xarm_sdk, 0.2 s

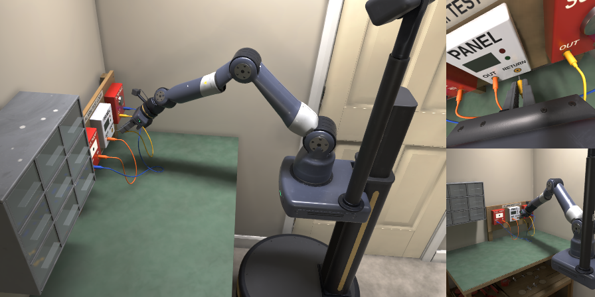R 799 -87 199, 76 7 -64, 0 -100 -10, 11. Base. Camera 367 1159 1065, 2 -80 -60, -100 -6 4
arm.set_servo_cartesian([798.6, -87.0, 199.4, -171.2, -49.5, -6.5])
arm.set_gripper_position(81)
base.move(0.0, 0.0, 0.0)

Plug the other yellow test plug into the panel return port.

arm.set_servo_cartesian([807.7, -87.5, 199.3, -171.2, -49.4, -6.4])
arm.set_gripper_position(0)
base.move(0.1, 0.0, 0.0)
